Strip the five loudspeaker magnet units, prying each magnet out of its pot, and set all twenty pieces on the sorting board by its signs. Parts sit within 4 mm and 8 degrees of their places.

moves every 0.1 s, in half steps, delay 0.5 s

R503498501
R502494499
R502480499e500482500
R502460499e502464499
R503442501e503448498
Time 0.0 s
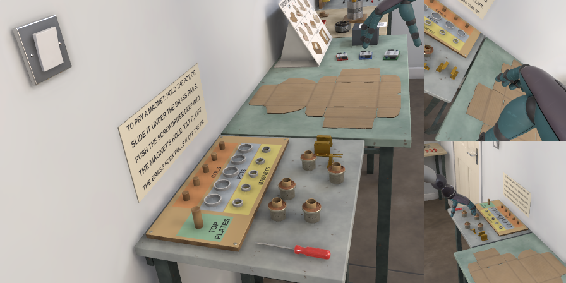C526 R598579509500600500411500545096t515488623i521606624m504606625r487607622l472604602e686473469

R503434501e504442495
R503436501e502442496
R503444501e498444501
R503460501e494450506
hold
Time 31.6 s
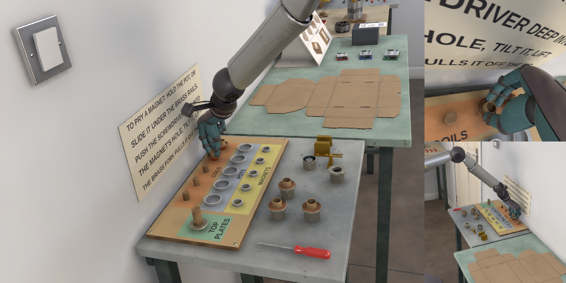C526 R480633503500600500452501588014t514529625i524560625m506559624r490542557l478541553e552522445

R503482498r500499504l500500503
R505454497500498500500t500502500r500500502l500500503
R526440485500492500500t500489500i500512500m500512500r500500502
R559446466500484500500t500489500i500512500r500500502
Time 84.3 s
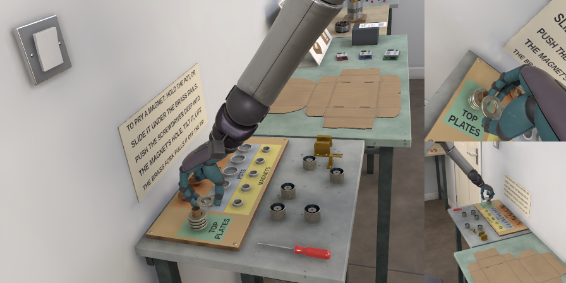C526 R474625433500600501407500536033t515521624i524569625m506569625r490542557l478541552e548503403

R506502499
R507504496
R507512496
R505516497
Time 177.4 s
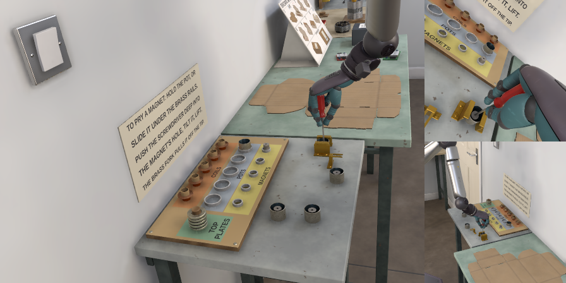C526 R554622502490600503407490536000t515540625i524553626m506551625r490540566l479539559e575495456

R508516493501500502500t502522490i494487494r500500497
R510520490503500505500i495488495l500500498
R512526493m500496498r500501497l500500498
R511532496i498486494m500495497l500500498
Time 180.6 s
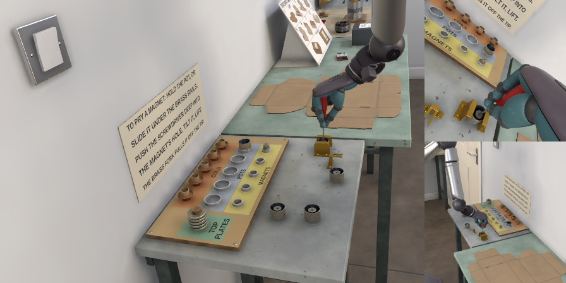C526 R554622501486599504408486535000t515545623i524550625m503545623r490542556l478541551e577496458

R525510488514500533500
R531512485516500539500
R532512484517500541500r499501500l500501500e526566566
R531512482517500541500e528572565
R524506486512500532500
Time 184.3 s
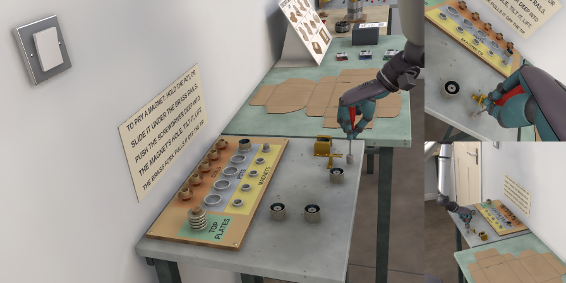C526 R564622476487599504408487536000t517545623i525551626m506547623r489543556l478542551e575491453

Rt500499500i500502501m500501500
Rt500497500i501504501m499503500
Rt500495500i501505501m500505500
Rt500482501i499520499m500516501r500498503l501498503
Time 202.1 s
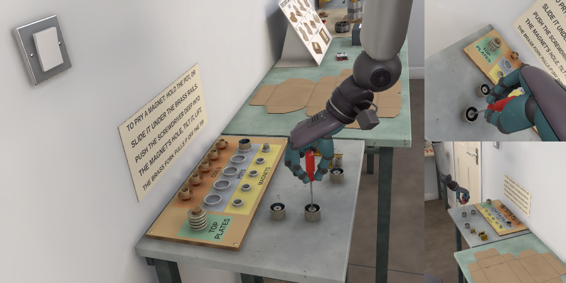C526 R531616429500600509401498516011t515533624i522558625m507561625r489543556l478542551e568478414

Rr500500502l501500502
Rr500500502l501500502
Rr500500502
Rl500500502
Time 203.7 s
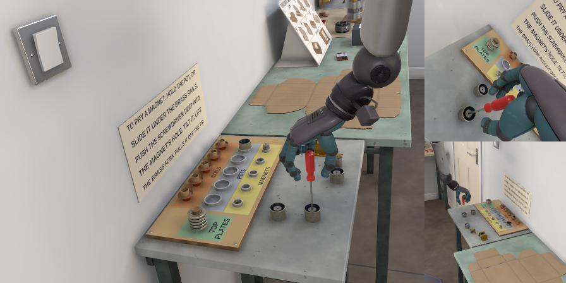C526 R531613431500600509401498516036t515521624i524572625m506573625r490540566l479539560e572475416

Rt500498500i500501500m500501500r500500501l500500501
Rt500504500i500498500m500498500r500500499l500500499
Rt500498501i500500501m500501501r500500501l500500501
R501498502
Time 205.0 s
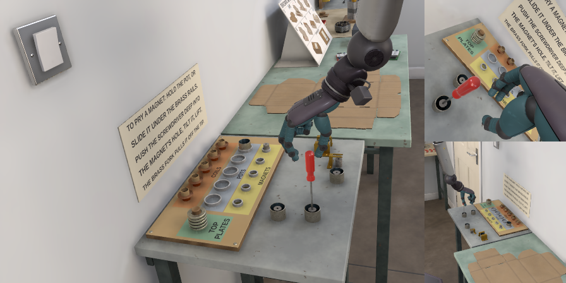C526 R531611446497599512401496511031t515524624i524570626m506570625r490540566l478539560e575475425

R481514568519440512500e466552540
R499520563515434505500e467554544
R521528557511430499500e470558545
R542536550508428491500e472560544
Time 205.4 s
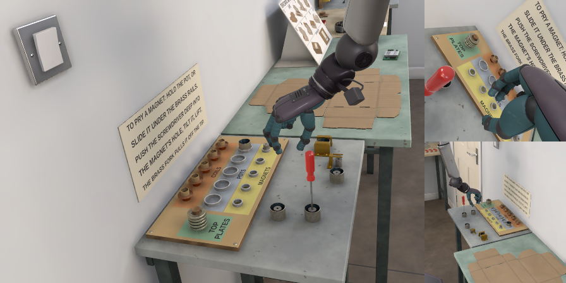C526 R523611456485597520401487490031t515524624i524570626m506570625r490540566l478539560e571480429

R564540544504428486500e475562544
R586542541500432479500e476562543
R602540538496436472500e482558540
R612536535493442467500e484558537
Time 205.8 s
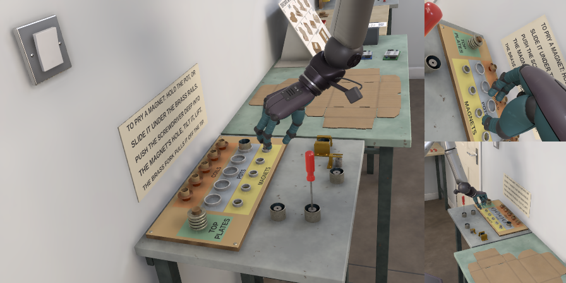C526 R520614467473594522411485456031t515524624i524570626m506570625r490540566l478539560e565489435

R616530533490448467500
R610522532490454467500
R598514527489462469500
R582508522492472474500
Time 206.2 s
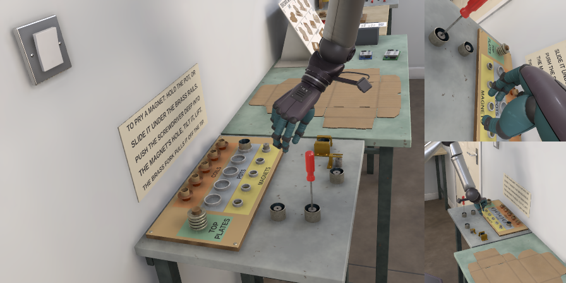C526 R531620473475596513434493426031t515524624i524570626m506570625r490540566l478539560e562498442

R562502515494480481500
R538500510498488488500
hold
R507500500
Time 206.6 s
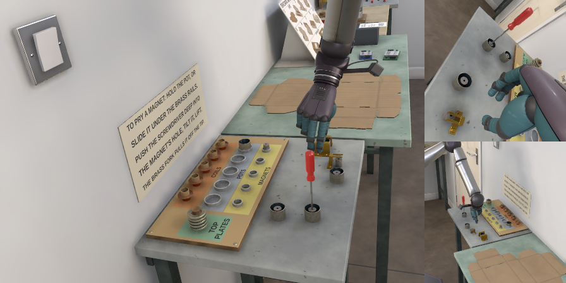C526 R547624478489599504453499412031t515524624i524570626m506570625r490540566l479539560e560504446

hold
hold
hold
hold
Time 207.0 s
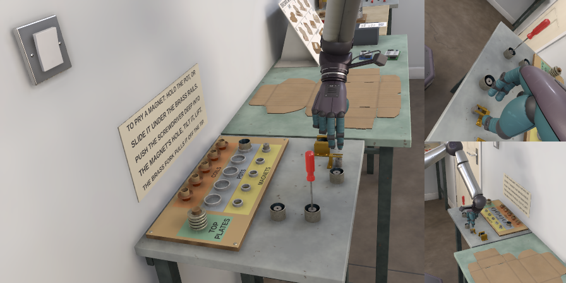C526 R558625480499600500464500407031t515524624i524570626m506570625r490540566l479539560e560509449

hold
hold
R501498497
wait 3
R500518496
R499538494497500499500
R498556492
R499560494
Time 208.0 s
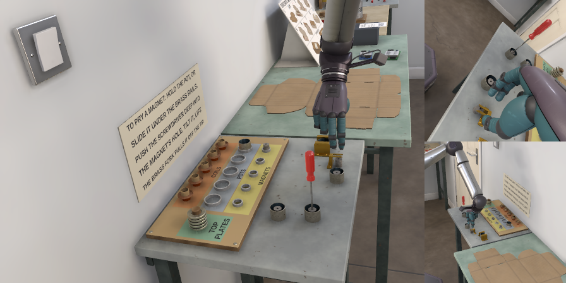C526 R558625480500600500464500407031t515524624i524570626m506570625r490540566l479539560e559509449

R500552496
R501542497
R502526499
hold
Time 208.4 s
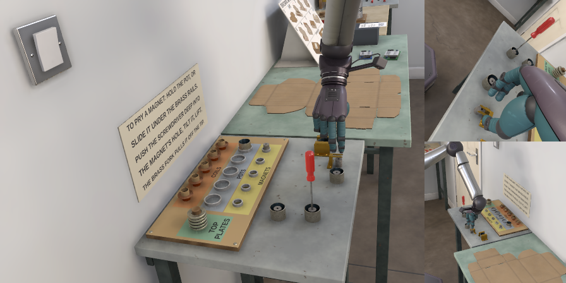C526 R557630479500600499464500407031t515524624i524570626m506570625r490540566l479539560e559512450

hold
Rt500506500i500492500m500494500
Rt500502500i500497500m500498500
Rt500509498i500494498m500496498r500500498l500500498
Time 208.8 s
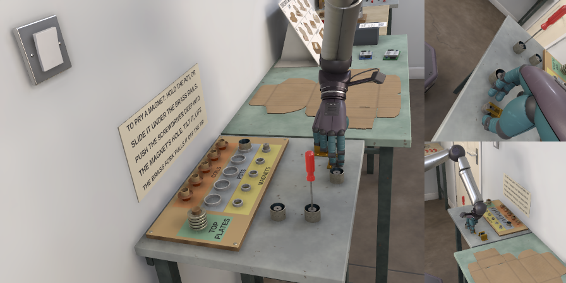C526 R557637479500600499464499407031t515524624i524570626m506570625r490540566l479539560e558518452

Rt500505500i500493499m500495500r500500499l500500499
Rt500504500i500495500m500496500
Rm500497501r500500501
Rt499503500i500498500m500495500
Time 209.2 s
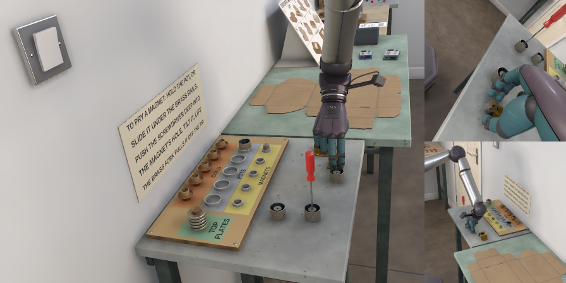C526 R557638479500600499464499407024t515527625i524566626m506567625r490540566l479539560e558518452

Rt500505499i499497499m500497499
Rt501512496i499493498m500494497r500500497l501501498
Rt502519493i498490497m499492496
Rl501501497
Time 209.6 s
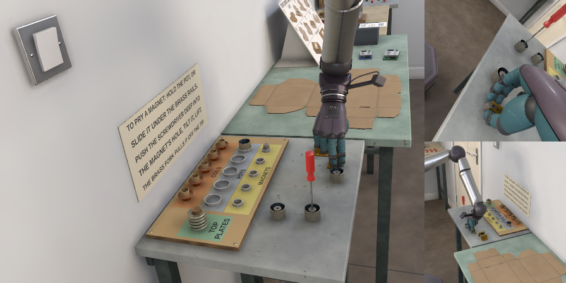C526 R557638479500600499464499407015t516532624i524561625m506563625r490540565l478539559e558518452

Rr500500497
R502496496l500500498
R514496492t502516494m500495498r500500497l500500498
R527496487r500500497l500500498
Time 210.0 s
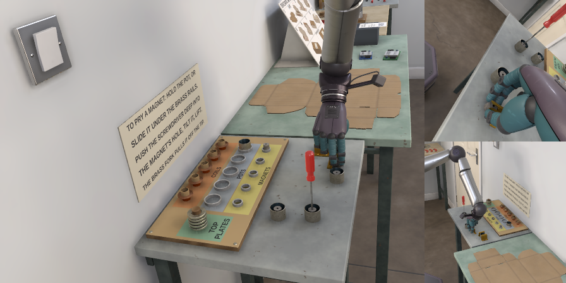C526 R557638479500600499464499407008t515535623i523558625m506559624r490540564l479540558e558519452

R538496483t502515495i499493497m500496498l500501498
R542494481t502514496m500496499r500501497l500501498
R532476487t502513496i499494498l500501498
R518456495500502500500t502512496l500501498
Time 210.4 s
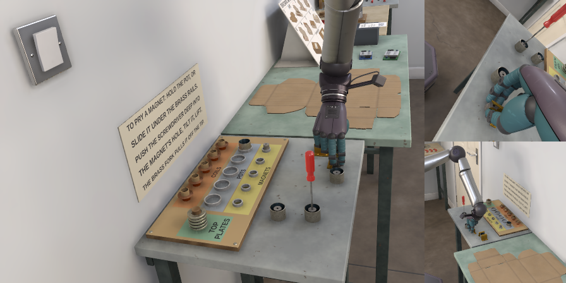C526 R557638479500600499464499407007t515535623i523558625m505558624r490540561l479540555e558518452

R498430501500508500500t502511496r500501499
R482418505500518500500t502509497m500496498
R466432508500530500500t501508497i499494498r499501499
R454458512500538500500r499501499
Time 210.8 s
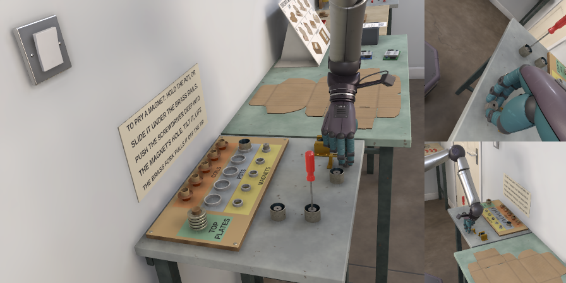C526 R563637476500600499464499407007t514536624i523558625m506559625r490541558l478541552e559516452

R448482514500544500500m500497499
R444494516500548500500t501509497r500501499
R442498515500550500500t501511497i499493498m500496499
R442498515500550500500m500496498
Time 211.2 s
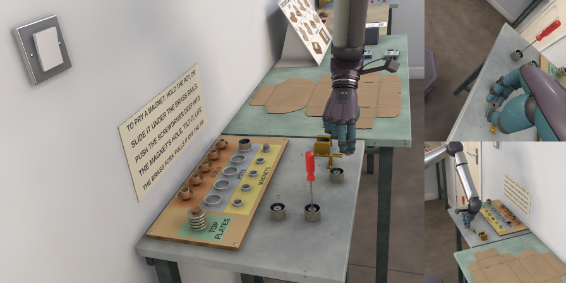C526 R561626477500600499457499410008t515536624i523558625m506559624r490542557l478542551e560507449

R442498515500548500500t502512497m500494498
R443498514500548500500t502511497
R444500516500548500500t502510497m500495498
R444500516502550499500t501508498i499494498m500497499
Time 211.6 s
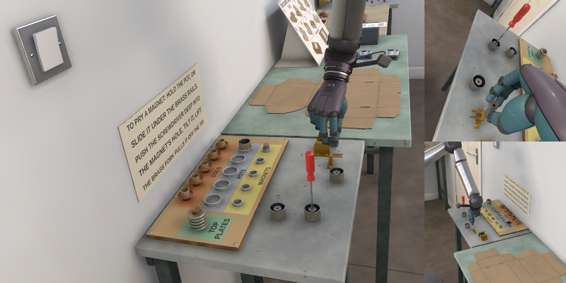C526 R554624479500600499438500421008t515536623i523558625m506559625r490543556l478542551e560506448

R444500516503550501500t501506498i499495498m500498499
R443498514503550501500t501505499i499496499
R443498514501548502500t501504499i499497499m501499499r500500501l501499501
R443498514500548500500t501504499r500499502l501499502
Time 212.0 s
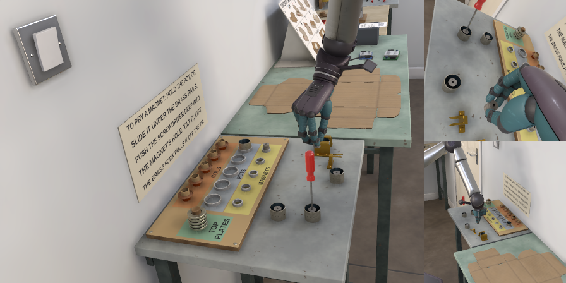C526 R543624482501600499417500444007t515536624i524558625m506559625r490543556l478542551e560505446

R442498515500548500500t501503499r500499503
R443498517500548500500i500498499m500499500l500499502
R443498517501548502500t501504499r500500502
R444498516503548501500t501506499i499497499
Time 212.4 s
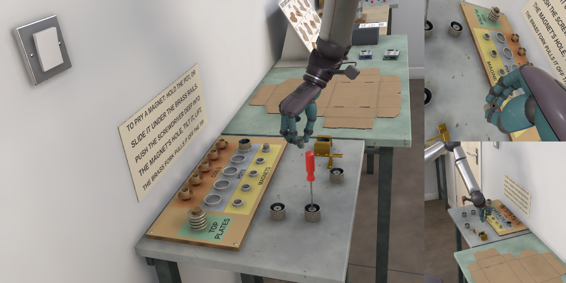C526 R534624484501600499405500468009t515534624i524558625m506559625r490543556l478542551e559504443

R443498514503550501500t501507498i499496499m500497499r500500499
R443498514502550499500l500501499
R446504515500548500500
R448510514500544500500t501505499
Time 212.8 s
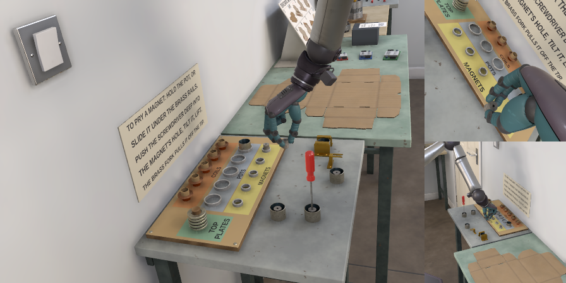C526 R524624487501600499400500495009t515534624i524558625m507560625r490542559l478540554e557503439

R462530510501532502500t501504499
R478544506r500500501l501500501
R495540503i499497499m499498499
R500524500500504500500t501504499m499499499l501499501
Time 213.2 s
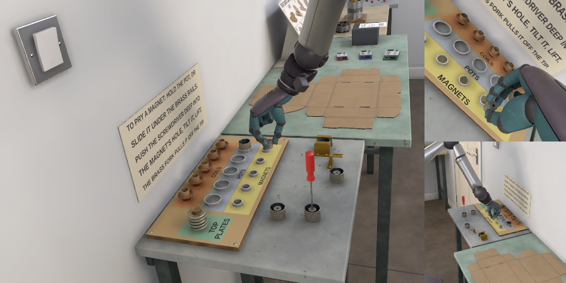C526 R515624489501600499402501522009t515535624i524558625m507559625r490542558l478541553e555503434

Rr500500501l500499501
Rm500499500
Rt501505499
Rt501506499m500498500
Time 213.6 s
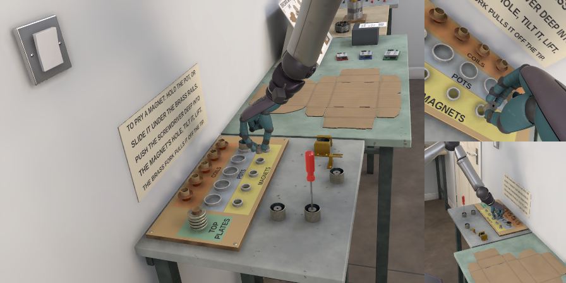C526 R510630491500600499407500536009t515534624i524558625m507559625r490542559l479541553e552508434

R500500500501498497500
R500500500498498492500t501504499i500497499
R498500501494500485500t501503499m500499499
R497500502491500475500t501502499i500498499r500500501l501500501
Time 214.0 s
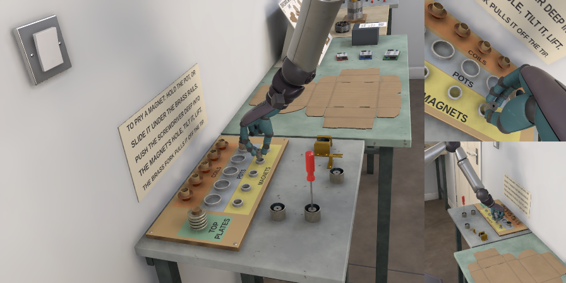C526 R510631491500600499407501537009t515534624i523558625m506559625r490542560l478540554e552509434

R495500503489500472500r500499502
R498502504489500469500m501500500l501500502
R499504503491500473500t500505499i499497500m500499500
R500502500493500479500t501508498i499496499m500498499r500500499l500500499
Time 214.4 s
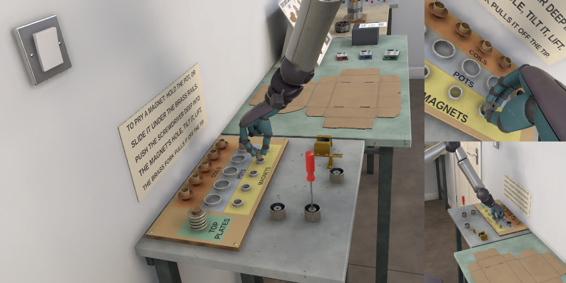C526 R509631490504600498407504536009t515534625i524558625m506559625r490542560l478540554e552509434

R500502500494500485500m500497499r500501497l500500498
R500504500t501506499
R501506502t501505499m500498499l500501498
R498506501t501504499i499497499l500501499
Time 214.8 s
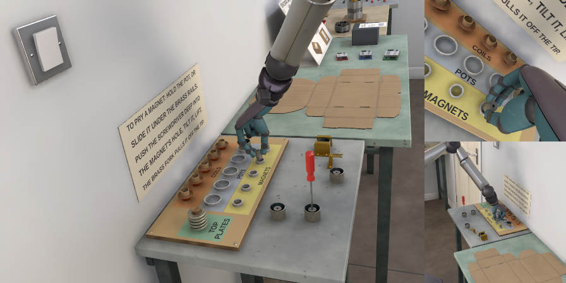C526 R509632491519598492409521535010t515534624i524558625m506559625r490541562l479540556e549512431

R498502501503500505500t501503499m500499500r500500501
R503502501507500517500i500498499l500499502
R508502498510500526500t500502499m500500501r500499502
R514504497511502531500i500499500m500500499r500499502l501499503
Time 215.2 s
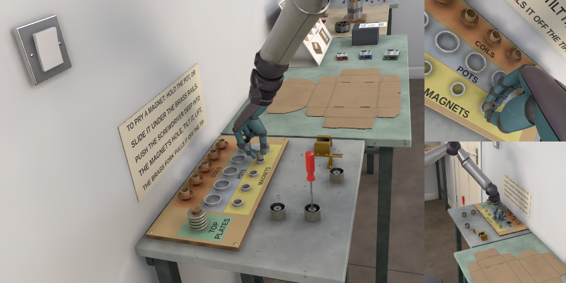C526 R509633491526596489410528534009t515534625i524558625m506559625r490542559l479540554e547516430

R514506497510502526500r500499502
R512508498508502518500t501504499i499498500m500498499
R508506498t501507498i499496498m500497499r499501500l500500499
Rt501508498i499495498m500496499r499501498l500500498
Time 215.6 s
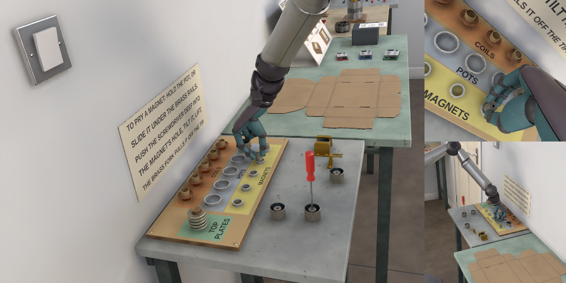C526 R508633491521597491409523535009t515534625i524558625m506559625r490541560l478540554e548515430

Rr500500497
Rr500501497l500501498
Rr500501497l500501498
Rl500501498
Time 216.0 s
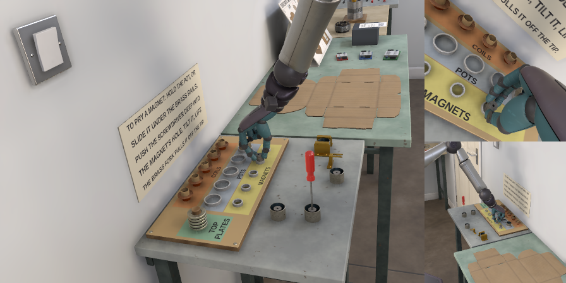C526 R510635491507600497407508536009t515534624i524558626m506559625r490540562l479540556e553510438

Rt501505499i499497499m500498499
Rt500502500i500499500m500499500r500500501l500500501
Rt500499500i500501500m500501500
Rt500497500i500503500m500503500
Rt500495500i500505500m500506500
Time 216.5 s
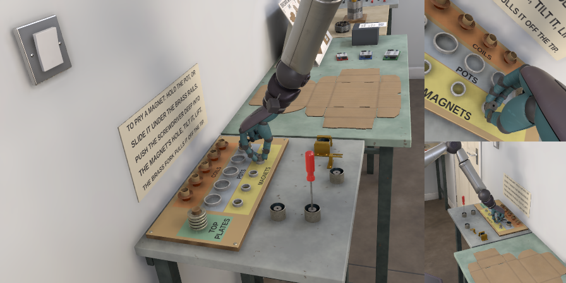C526 R510635490507600497407507536008t515535624i524558625m507559625r490542558l478541553e553510438

Rt500494500i500508500m500507500r500500502l500500502
Rt500496500i500505500m500504500r500500503
Rr500501504
R502494499r500500502l500500502
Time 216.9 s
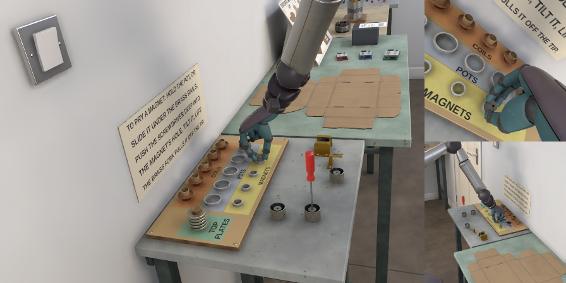C526 R510635491507600497407507536012t515533624i524559625m507560625r490542559l478541554e553510438

R502472499r500500502
R507448500t500495500i500506500m500505500
R534438508501500502500t500490500i500511500m500510500r500500502l501500501
R569444516r500499501
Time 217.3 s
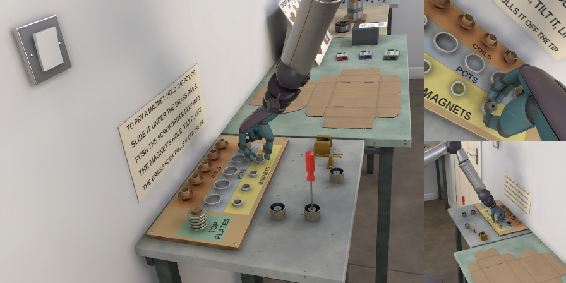C526 R510635491507600497407507536023t515528624i524566625m507566625r490542562l478541556e553510438

R600464526500500504500r500499501
R616482530501500506500r500499501l500499501
R626494532501500506500
R628498531503500505500r500499501
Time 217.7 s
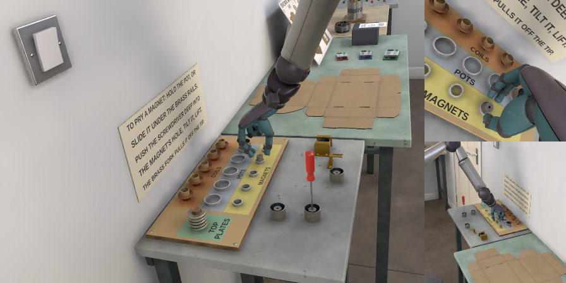C526 R511629491507600497407507536032t515524624i524571625m507570625r490542564l478541557e555505437

R627498529503500505500l501499501
R624500528
R609506525500500504500
R587514519
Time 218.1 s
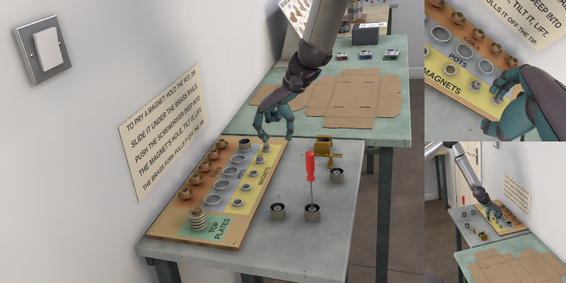C526 R527625495504600498407504536043t515518624i524576625m507576625r490541565l478540558e561499441

R555512512
R529508506501500502500
hold
hold
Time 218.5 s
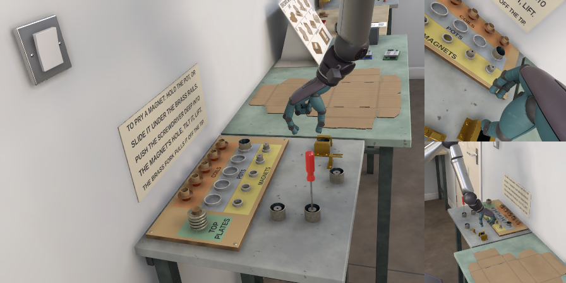C526 R547625500501600499407501537043t515518624i524576625m507576625r490540566l479539559e566498448

hold
hold
R501514497t500499500i500501500m500501500
R500530496
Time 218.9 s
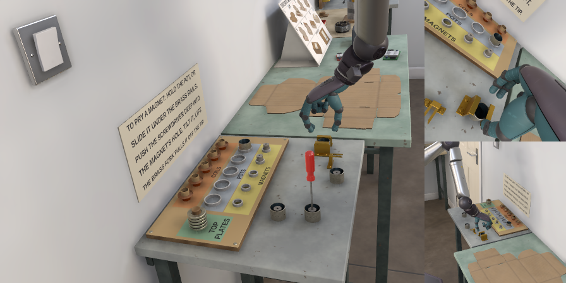C526 R554626502500600500407500537043t515518624i524576625m507576625r490540566l479539559e568499452

R500544496
R501546497i500499500
R502542499
R502536499e484538509
R502526499e490526506
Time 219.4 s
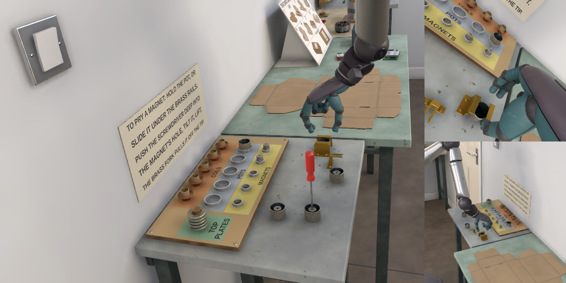C526 R554628501500600500407500536045t515517624i524577625m507577625r490540566l479539559e567501453

R499514498e492516502
Rt500501500e498506501
hold
hold
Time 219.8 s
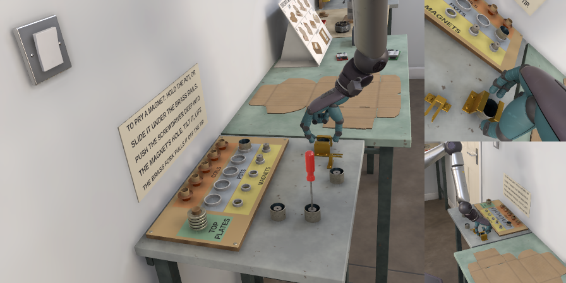C526 R553635501500600500407500536045t515517624i524576625m507577625r490540566l479539559e566505455

Rt500505500i500495500m500495500
hold
Rt500505500i500495500
Rt500504500i500495500m500495500
Rt500504500i500495500m500495500
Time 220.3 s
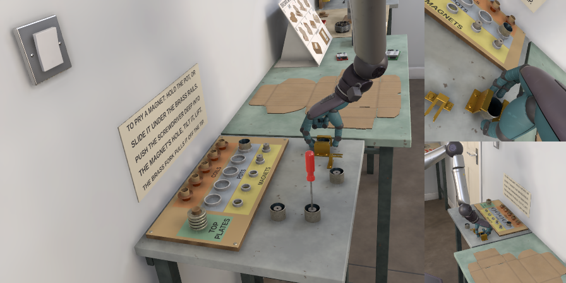C526 R553637501500600500407500537044t515517624i524576625m507577625r490540566l479539559e565509456

Rt500504500i500495500
Rt500505500i500495500m500495500
Rt500502500i500499500m500499500
Rt501506498i499498499m500498499r500500499l500500499
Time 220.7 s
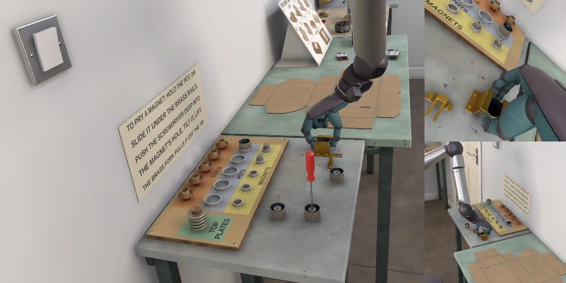C526 R553637501500600500407500537034t515522624i524571625m507572625r490540566l479539559e565509456

Rt501510497i499496498m499496498r500500497l500500497
R495498503t501510497l501500497
R482498508i499494499m500495498r500500497
R468498513r500500497l501501497
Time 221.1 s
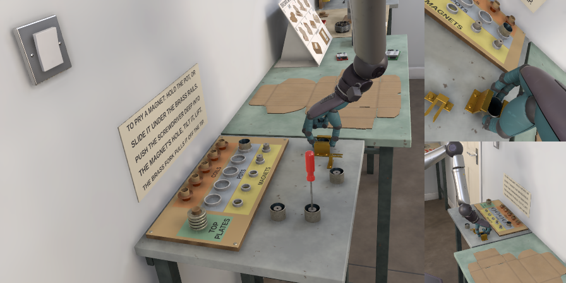C526 R553637501500600500407500537028t515524625i524567626m507568626r490540566l479539559e565509456

R461500516
R456500516r500500497
R454500517t500510498r500500497l500500498
R462488515
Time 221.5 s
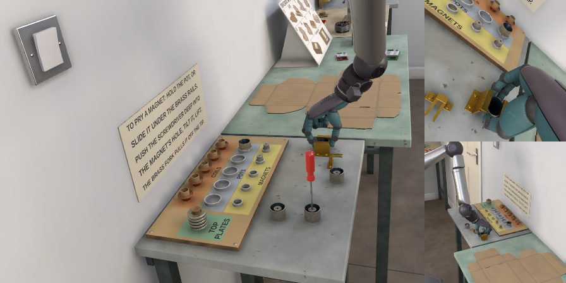C526 R552637502500600500407500537026t515526624i524567625m506568625r490540563l479539556e565509456

R477470508
R480444502r500501498l500501499
R475422496
R448422490
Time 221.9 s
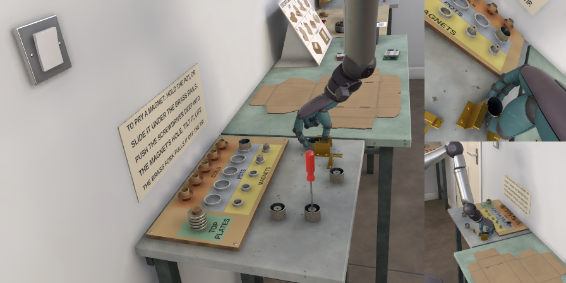C526 R545637504500600499407500537026t515526624i524566625m507568625r490540560l479540554e564510455

R416446481r499501499l500501499e485468453
R389474476e470496455
R374490473e462514457
R369496471r500502499
